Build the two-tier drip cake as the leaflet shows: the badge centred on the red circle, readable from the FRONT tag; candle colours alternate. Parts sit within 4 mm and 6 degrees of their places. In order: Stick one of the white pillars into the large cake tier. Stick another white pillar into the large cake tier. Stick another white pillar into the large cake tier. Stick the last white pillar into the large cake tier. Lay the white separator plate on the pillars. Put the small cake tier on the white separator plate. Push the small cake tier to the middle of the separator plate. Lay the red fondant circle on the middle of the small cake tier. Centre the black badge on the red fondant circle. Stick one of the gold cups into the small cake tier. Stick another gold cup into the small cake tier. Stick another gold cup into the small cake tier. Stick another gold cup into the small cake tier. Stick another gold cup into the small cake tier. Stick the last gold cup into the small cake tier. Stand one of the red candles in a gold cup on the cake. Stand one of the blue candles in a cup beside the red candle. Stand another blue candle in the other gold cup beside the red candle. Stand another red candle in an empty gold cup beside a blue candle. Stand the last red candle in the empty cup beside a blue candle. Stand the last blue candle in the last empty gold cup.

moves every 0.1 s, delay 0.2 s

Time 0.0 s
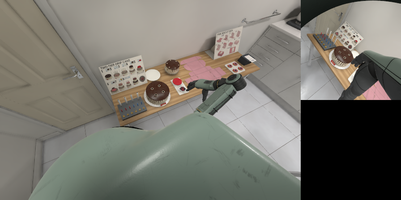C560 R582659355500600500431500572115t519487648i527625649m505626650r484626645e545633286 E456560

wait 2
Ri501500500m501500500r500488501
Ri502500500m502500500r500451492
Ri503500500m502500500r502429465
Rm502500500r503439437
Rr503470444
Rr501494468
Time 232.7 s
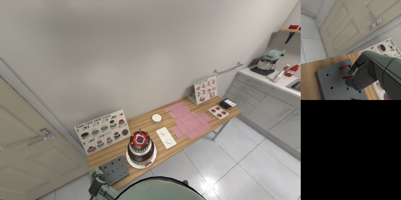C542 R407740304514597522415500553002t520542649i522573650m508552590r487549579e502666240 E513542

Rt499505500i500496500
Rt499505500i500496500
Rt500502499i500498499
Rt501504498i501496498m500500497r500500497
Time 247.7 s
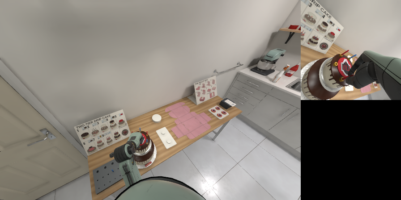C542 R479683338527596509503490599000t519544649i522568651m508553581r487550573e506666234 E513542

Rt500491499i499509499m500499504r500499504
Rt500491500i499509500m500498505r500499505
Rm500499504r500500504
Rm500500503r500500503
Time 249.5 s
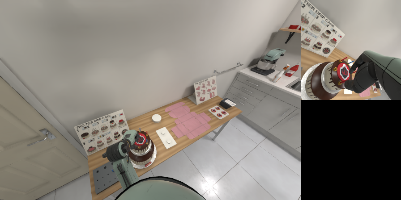C542 R468673333527596510492492599015t519532649i520580650m508553589r487549579e503666240 E513542

R458542481497488501500
R460543482497488501500
R460545482498489501500
R461546482498489501500
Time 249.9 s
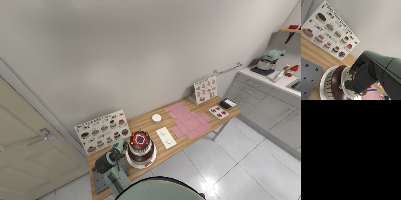C542 R449690325526596510474497597015t519532649i520580650m508553589r487549579e506666237 E513542

R462546482498489501500
R464548484498490501500
R468549485498491501500
R476547488499493501500
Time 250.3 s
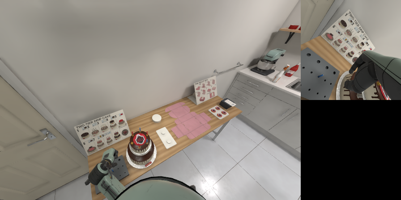C542 R432711318525596512459499591015t519532649i520580650m508553589r487549579e506666238 E513542

R484542492499495502500
R492530496
R499519499
R501509500
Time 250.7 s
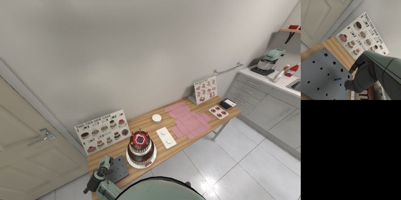C542 R425728314523596512452500588015t519532649i520580650m508553589r487549579e504666239 E513542

R501503500
hold
hold
R500505500t500505500i500495500
R500510500t501507500i501493500
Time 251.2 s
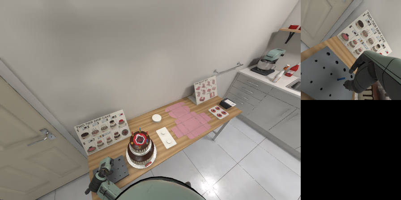C542 R425730314523597512452500588015t519532649i520580650m508553589r487549579e504666239 E513542

R500516500i501493500
R500521500t500506500i501493500
R500518500t500506500i501494500
R500512500t500506500i501493500
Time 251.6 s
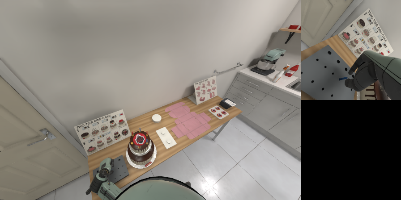C542 R425736314523597512452500588005t520539649i521573651m508553589r487549579e503666240 E513542

R501506500t500506500i501493500
Rt500506499i501494499
Rt500504498
Rt501505498i501494498m500500496r500500497
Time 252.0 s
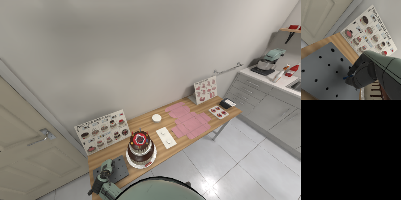C542 R425740314523597512452500588000t519544650i522567651m508553589r487549579e503666240 E513542

Ri500495498
Rr500500496
Rm500500496r500500497
R500499500
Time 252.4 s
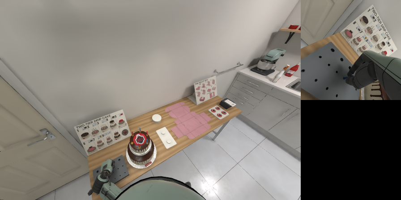C542 R425740314522597512452500588000t519544649i522566651m508553586r487549577e503666240 E513542

R500496500m500500496r500501497
R500492500
R500484500
R500476500
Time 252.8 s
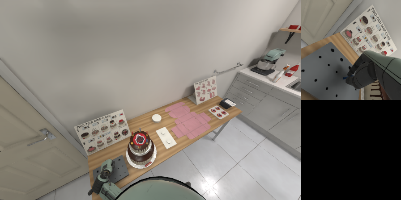C542 R425739314522597512452500588000t519544649i522566651m508553582r487549573e503666240 E513542

R503463503
R507452507
R513448513
R519449519
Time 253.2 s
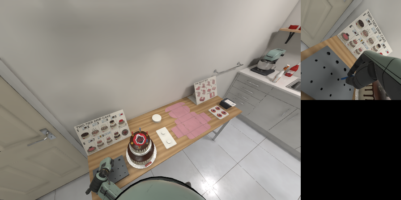C542 R426726315522597512452500588000t519544649i522566651m508553581r487550572e505666238 E513542

R524452525499501500500
R528455528498501500500
R531459530
R532461532
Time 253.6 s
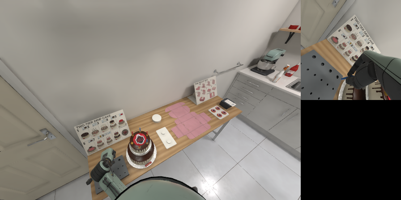C542 R435704324521597511453500588000t519544649i522566651m508553581r487550572e504666239 E513542

R534463533
R534465533501500500500
R531471529501500499500
R527478524502500498500
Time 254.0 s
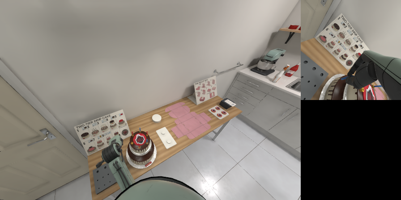C542 R449687338521597510453501588000t519544649i522566651m508553581r487550572e500666244 E513542

R519486517
R511492510
R505497504
hold
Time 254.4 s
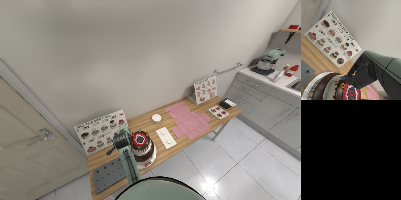C542 R460678347522597512452500588000t519544649i522566651m508553581r487550572e498665250 E513542

R500500500500500499500
hold
R501500500
R504501499
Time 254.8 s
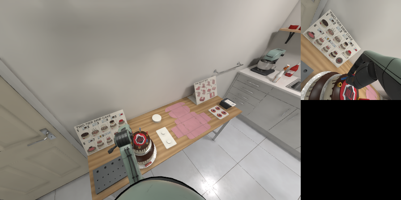C542 R460678348523597512452500588000t519544649i522566651m508553581r487550572e498665250 E513542

R508503497
R510504496
R509504497
R505505499
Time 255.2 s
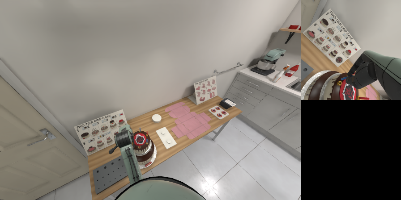C542 R463678347523597512452500588000t519544649i522566651m508553581r487550572e499666248 E513542

R501506500
R500508500
R500508500
R500505500
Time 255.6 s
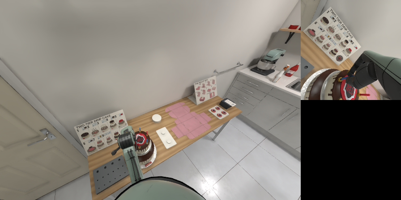C542 R465681346523597512452500588000t519544649i522566651m508553581r487550572e500666246 E513542

hold
hold
Rt501504499i501496499
Rt500501500i500499500
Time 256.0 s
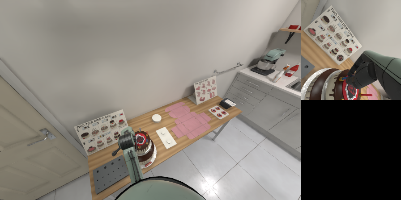C542 R465683347523597512452500588000t519544649i522566651m508553581r487550572e500666245 E513542

Rt500499500i500501500
hold
Rt500499500i500501500
Rt500499500i500501500
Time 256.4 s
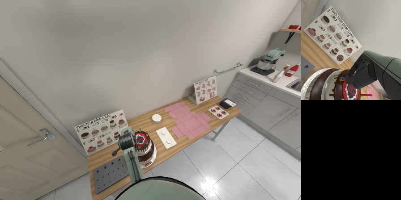C542 R465683346523597512452500588000t519543649i522567651m508553581r487550572e500666245 E513542

Rt500497500i499503500
Rt500494500i499507500m500500502r500499502
Rt501491500i499510500m500499504r500499505
Rt501490499i499511499m500500506r500499506
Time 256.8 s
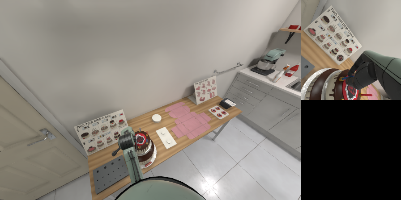C542 R465683346523597512452500588000t519541649i521569651m508553581r487550572e500666245 E513542

Rt500489499i498511499m500500506r500500505
Rt500492500i499509500m500500503
Ri499506500m500500502
Rr500500501
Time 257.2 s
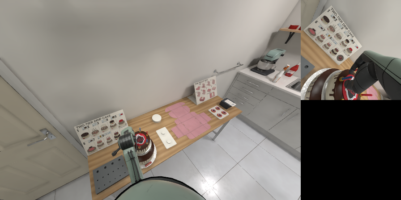C542 R465683346523597512452500588018t520530648i520582650m508552588r487549578e500666245 E513542

hold
hold
Rm500500501
R500497500
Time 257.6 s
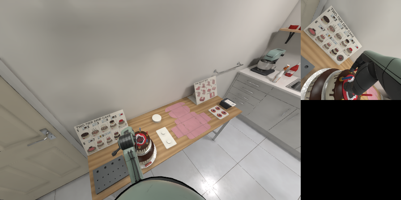C542 R465683346523597512452500588024t520526649i520586650m508552589r487549580e500666245 E513542

R500492500
R500485500
R500478500
R499468499
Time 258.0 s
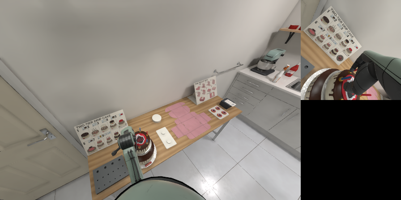C542 R465680346523597512452500588024t520526649i520586650m508552590r487549580e500666247 E513542

R496462498500500500500
R487465493
R478474488
R475488487
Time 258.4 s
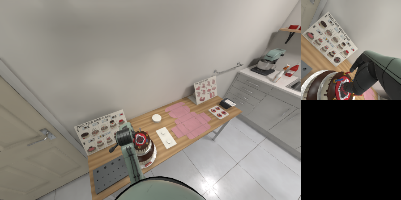C542 R463666346522597513452499588024t520526649i520586650m508552590r487549580e495665255 E513542

R477500488
R484505491
R491504495
R497502498
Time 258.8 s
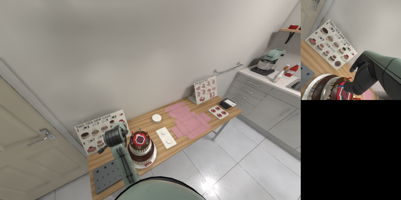C542 R453662340523596513452500588024t520526649i520586650m508552590r487549580e493664256 E513542

R499501499
hold
hold
hold
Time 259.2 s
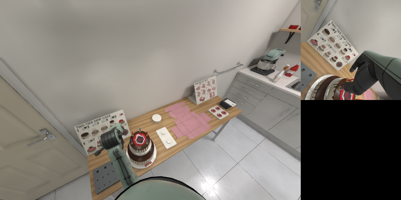C542 R451663339523597512452500588024t520526649i520586650m508552590r487549580e492664255 E513542

hold
hold
hold
hold
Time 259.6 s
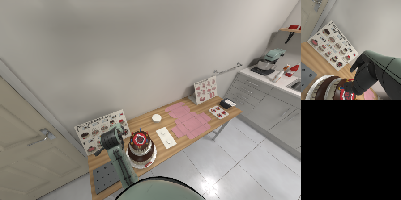C542 R451663339523597512452500588024t520526649i520586650m508552590r487549580e492664255 E513542

hold
hold
hold
hold
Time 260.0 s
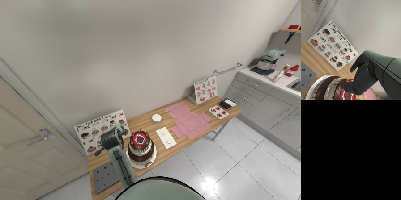C542 R452663339523597512452500588024t520526649i520586650m508552590r487549580e492664255 E513542

done
